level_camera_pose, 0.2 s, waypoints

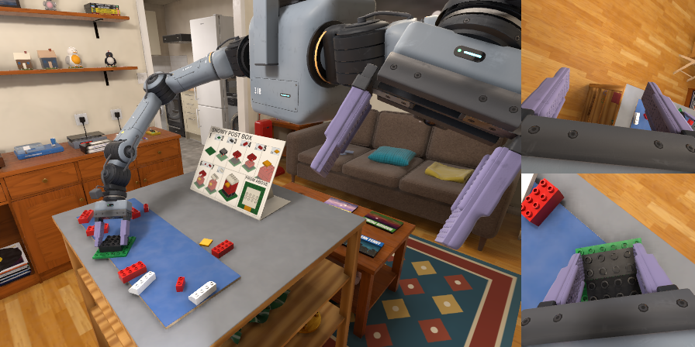R -457 508 726, 6 78 -62, -100 0 -9, 62. L 94 100 202, -53 80 -27, -77 -32 55, 94. Base. Camera 551, -1 38 93, 100 2 0
R386627432506578438400500491062 L523525301447580473423468555094 B500500500

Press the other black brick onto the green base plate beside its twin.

R386630432506579439400501492049
